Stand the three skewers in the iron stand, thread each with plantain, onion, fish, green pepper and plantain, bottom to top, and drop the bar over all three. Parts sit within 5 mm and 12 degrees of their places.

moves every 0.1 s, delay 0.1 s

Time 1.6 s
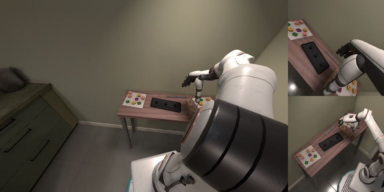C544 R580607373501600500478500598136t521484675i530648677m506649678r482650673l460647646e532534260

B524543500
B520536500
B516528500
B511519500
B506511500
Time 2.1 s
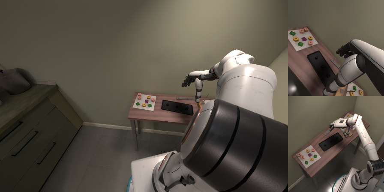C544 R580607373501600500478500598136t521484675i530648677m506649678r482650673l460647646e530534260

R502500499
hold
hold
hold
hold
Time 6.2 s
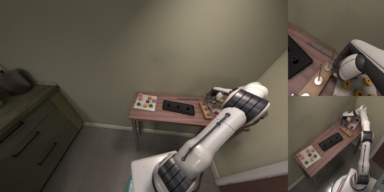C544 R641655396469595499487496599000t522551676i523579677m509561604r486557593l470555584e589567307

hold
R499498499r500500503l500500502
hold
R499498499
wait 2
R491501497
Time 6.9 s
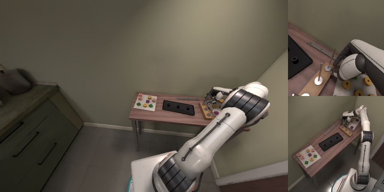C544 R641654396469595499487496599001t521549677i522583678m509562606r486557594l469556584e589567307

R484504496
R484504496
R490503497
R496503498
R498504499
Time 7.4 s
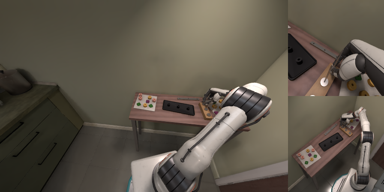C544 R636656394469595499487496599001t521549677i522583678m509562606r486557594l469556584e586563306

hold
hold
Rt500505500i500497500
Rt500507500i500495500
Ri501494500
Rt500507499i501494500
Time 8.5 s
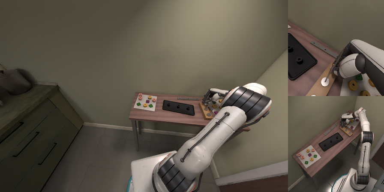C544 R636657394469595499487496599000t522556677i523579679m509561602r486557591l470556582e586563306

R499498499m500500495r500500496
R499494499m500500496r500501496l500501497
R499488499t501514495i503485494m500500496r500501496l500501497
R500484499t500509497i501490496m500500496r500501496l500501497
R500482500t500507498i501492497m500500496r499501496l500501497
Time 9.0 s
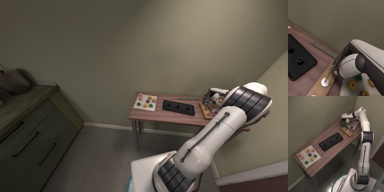C544 R635655394469595499486496599000t522556676i523579679m509562595r486558585l470558576e585562305

R499483500m500501496r499501497l500501497
R499488499t500508497i501491497r499502498
Rt501510497i502489497m500502498r500502498
Rt501512496i502487496
Rt501513496i502485495r500501499
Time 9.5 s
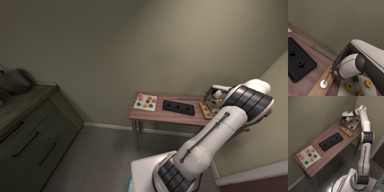C544 R636648394469595499487496599000t522556676i523579679m509564589r486560580l469559573e584561304

R497498501t501516494i502483493
R487495509501499500500i503482493
R476492517t502517494
R464491522
R458490522501499499500
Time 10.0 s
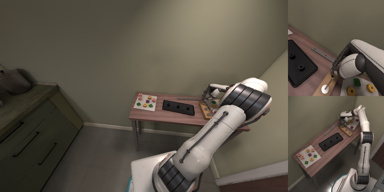C544 R630647398469595500486496599000t521556676i523579678m509564589r486561580l469559572e581560305

R454491518
R452493514
R451495509501499500500
R450496504
R450498498501499500500
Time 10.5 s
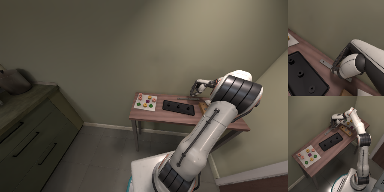C544 R603644408470595500484495599000t521556676i523579678m509564589r486561580l469559572e565549304

R449499493
R449501489501499500500
R452502486
R453503483501499500500
R455504481
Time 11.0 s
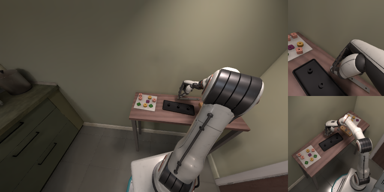C544 R579644404471596501483494598000t521556676i523579678m509564589r486561580l469559572e554541296

R464504483500499500500
R474503486
R486501492
R495500497
hold
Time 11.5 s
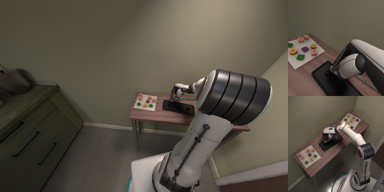C544 R562646397472596502482493598000t521556676i523579678m509564589r486561580l469559572e545537288

hold
hold
hold
R493503498
R488507497
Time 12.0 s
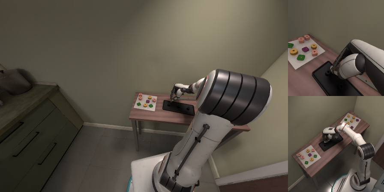C544 R562647397471596501482493598000t521556676i523579678m509564589r486561580l469559572e545537288

R490508498500500499500
R497506499
R500506499
R500507499
R500508500
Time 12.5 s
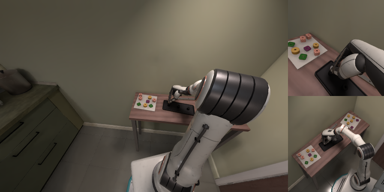C544 R559651396472596501482494598000t521556676i523579678m509564589r486561580l469559572e545537288

R500508500
R500508499
R500508499
R500505499
hold
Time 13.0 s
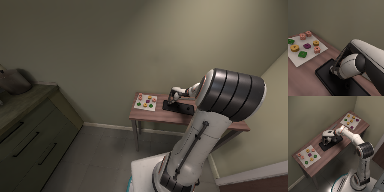C544 R559656396472596501482494598000t521556676i523579678m509564589r486561580l469559572e546538291

hold
Ri503483493
Rt501511496i502488495m500500503r500499502l501499502
R499498500t501501499i501497498m500499505r500499505l501499505
Rt500494500i500504500m500498513r500499509l502496508
R500498499t500493500i499505500m500499507r500498506l501497509
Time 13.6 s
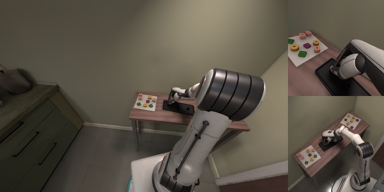C544 R559656396472596501482494598000t521556676i523579678m509564592r486560582l469558575e546538291

R502497499t500494501r500499503
R508491498m500500503r500500503
R517484497t500499500m500500503r500500503l500500502
R528475495t500501500m499500503r500500503
R535470494m499500503r500499502
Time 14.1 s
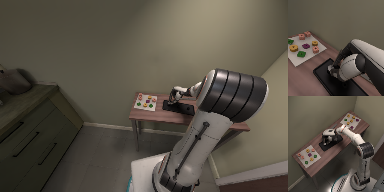C544 R563652396472596501482493598003t522549677i522584678m509562602r486558591l470555584e547538289

R539468493499501501500r500499502
R541469493
R543470492
R543472492499500500500
R544473492
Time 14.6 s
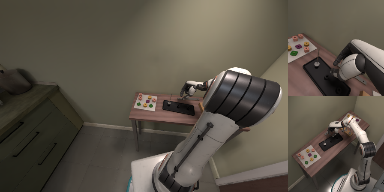C544 R584636392471596501483493598002t522549677i522584678m508562605r486557593l470555585e551538288

R544474491499501500500
R545477491
R546479491
R547482490499500501500
R548485489
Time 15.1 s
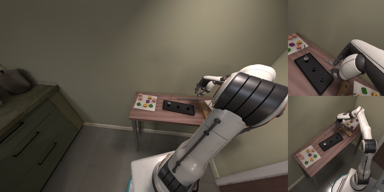C544 R608623388471596501484494599002t522549677i522584678m508562605r486557593l470555585e560541290

R548491489499501500500
R548498489
R544512489
R536527491499500500500
R520540495
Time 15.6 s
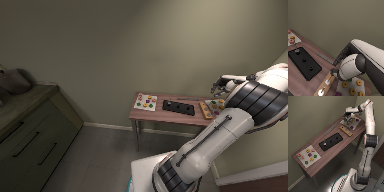C544 R634620382470595500485495599002t521549677i522584678m508562605r486557593l470555585e576551295

R507549498500501500500
R500552499
R499549500
R498542500
R498531500
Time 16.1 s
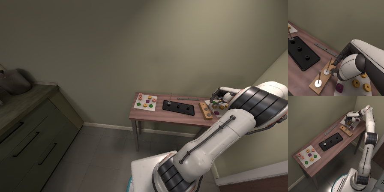C544 R640645381469595500486496599002t521549677i522584678m508562605r486557593l470555585e584558298

R498516499500500499500
hold
R499499499
hold
R498500499
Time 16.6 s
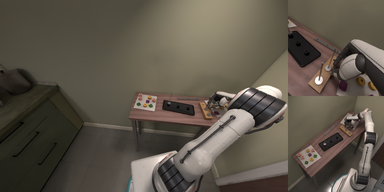C544 R640654381469595500486496599002t521549677i522584678m508562605r486557593l470555585e586559299

R492502499
R486505498
R486504498
R489503498
R494503499
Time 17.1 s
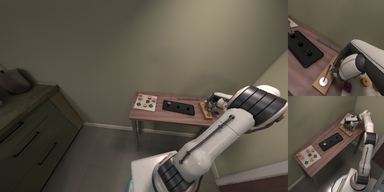C544 R635656380469595500486496599002t521549677i522584678m508562605r486557593l470555585e583557298

R498504499
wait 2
Rt499499500
hold
Rt499502500i500498500
Rt499504500i500496500
Rt499504500
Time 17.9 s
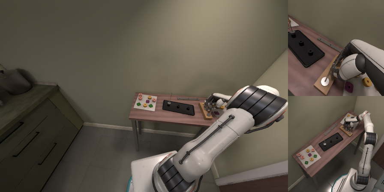C544 R634657380469595500486496599001t522550677i522584678m508562605r486557593l470555585e583557298

Rt500505500i501495500
R499501500t500505500i501495500
Rt500506500i500499500
Rt499503499i500497499
Rt500509497i501491497m500500498r500500499l500501498
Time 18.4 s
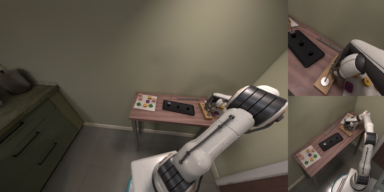C544 R634657380469595500486496599000t522553678i523580679m508562605r486557593l470555585e583557299

Rt501515494i503485495m501500495r500500496l501500496
Rt501519493i503481493l501501496
Rm500500495r500500496l501501496
R498498499m500500496r500500496l501501496
R499494499m500500496r500500496
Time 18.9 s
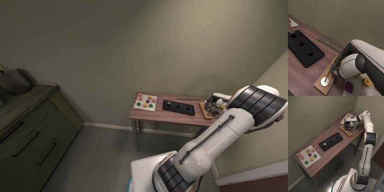C544 R634657380469595500486496599000t523556676i523579679m509562600r486557589l470556580e583557299

R499488500t500514495i503484494m500500496r499501496l500501497
R499484500t500509497i502489496m500500496r499501496l500501497
R499483499t499507498i501491497m500500496r500501496l500501497
R499483499t500509497i502489496m500500496r500501497l500501497
R500488500t500511496i502488496m500501496r500502498
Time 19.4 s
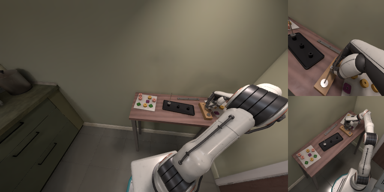C544 R634651380470595500486496599000t523556676i523579678m509563593r486558583l470558575e581555297

Rt500513495i502486495r499502498l500501498
Rt500515495i502484494l500501499
Rt501516495i503483494r499502499
R498497499t501517494i503482493
R496485500
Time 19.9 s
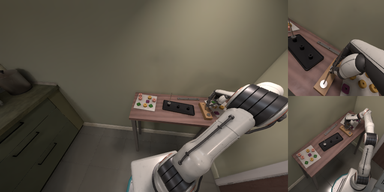C544 R634649380469595500486496599000t522556676i523579678m509564590r486560580l469560572e581555297

R493473501
R482467503
R470469506500499500500
R461479508
R455491510500499501500
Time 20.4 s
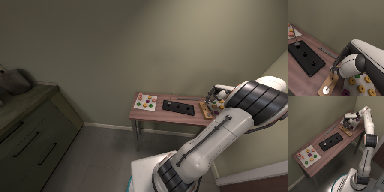C544 R627636382470595500486496599000t522556676i523579678m509564590r485561580l469560572e573549295

R453502510501499501500
R453507510
R455511509501499500500
R455514509
R457517508500499501500
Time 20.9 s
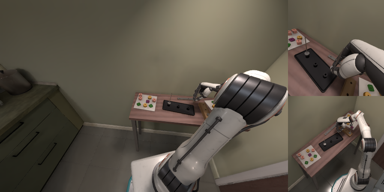C544 R603637387470595500484495599000t522556676i523579678m509564590r485561580l469560572e560542291

R459518508501498501500
R468516507501499500500
R477512504
R488506502
R496501500
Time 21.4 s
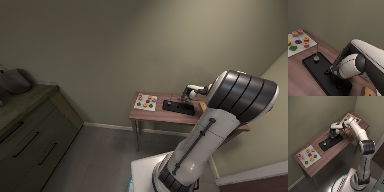C544 R584646391469595500482495598000t522556676i523579678m509564590r485561580l469560572e554540291

hold
hold
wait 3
R500500499
hold
hold
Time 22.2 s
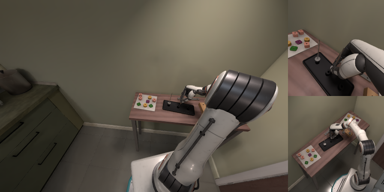C544 R583647392469595500482494598000t522556676i523579678m509564590r485561580l469560572e554540291

hold
R493503498
R488507497
R490508498
R496506499
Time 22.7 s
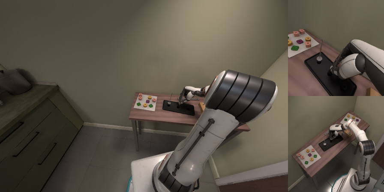C544 R580650391469595500482494598000t522556676i523579678m509564590r485561580l469560572e553539291

R500505499
R500506499
R499508499
R499509499
R500509499
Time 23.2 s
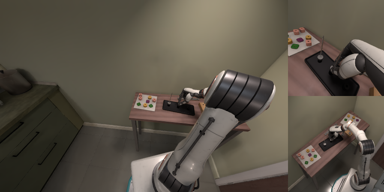C544 R580653391469595500482494598000t522556676i523579678m509564590r485561580l469560572e554540292

R500508500
R500505500
hold
hold
R499500499t500515495i503484494m500500501r500500501l501499501
R499499499t499506497i501492497m500498506r500497504l502497504
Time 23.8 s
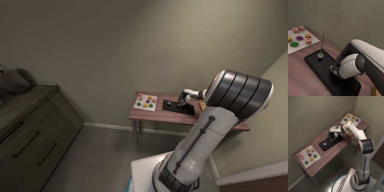C544 R580656391469595500482494598000t523556676i523579678m509564590r485561580l469560572e555541294

Rt499497499i500501499m500496509r500499507l501498506
Rt499493500i499505500m500499507r500498507l501498507
R500498500t499493501i499506500m500500504r500499505
R501497500t499494501m500500503r500500503l500500502
R509493501500499500500t500498500i500501500m500500503r500500503l500500502
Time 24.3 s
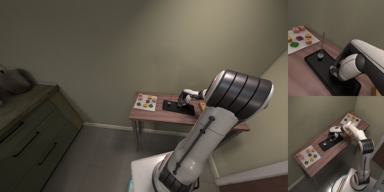C544 R580656391469595500482494598001t522550676i522583678m509562599r486558588l470556580e555541294

R518488503m499500503r500500503l500500502
R529480504500499500500t500501500m499500503r500500503l500500502
R537473504500499500500m500500503r500500502l501500502
R540470501500498500500r500499502
R540469498l501499501
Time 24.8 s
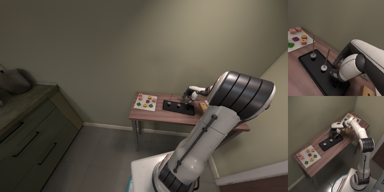C544 R591648393469595500481494598002t521549676i523584678m509561604r486558593l469556583e559543295

R539468494499499500500m500501501
R538469490499498500500
R537471486
R537471483500498500500
R536472478499498500500
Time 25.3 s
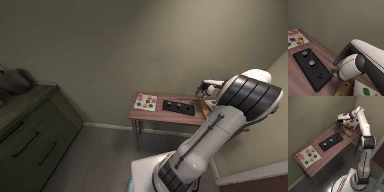C544 R613631389469595498478495597003t521549677i523584678m509562606r486557594l470555584e568546296

R535475475499498500500
R534481470
R532489467499498500500
R527507468
R520525474499498500500
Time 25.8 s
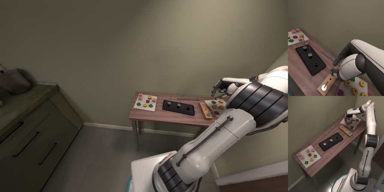C544 R632620374469595497475495597003t521549677i523584678m509562606r486557594l470555584e577550293

R510540484
R503546494
R499549499
R499548500
R499540500
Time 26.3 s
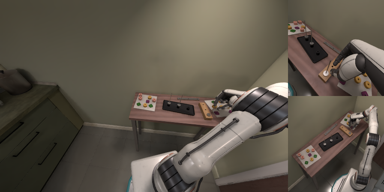C544 R638641367469595496473496596003t521549677i523584678m509562606r486557594l470555584e583555294

R498530500
R499514499
R499504499
hold
hold
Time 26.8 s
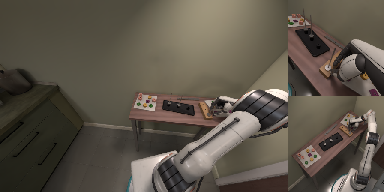C544 R638654367469595495473496596003t521549677i523584678m509562606r486557594l470555584e586558295

hold
R492502498
R485505496
R485504496
R491502497
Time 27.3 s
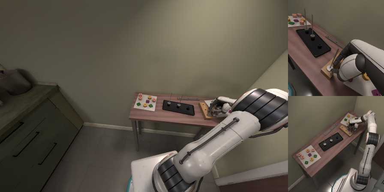C544 R635656366469595495473496596003t521549677i523584678m509562606r486557594l470555584e584556294

R495503498
R498504499
R499502500
R499501500
hold
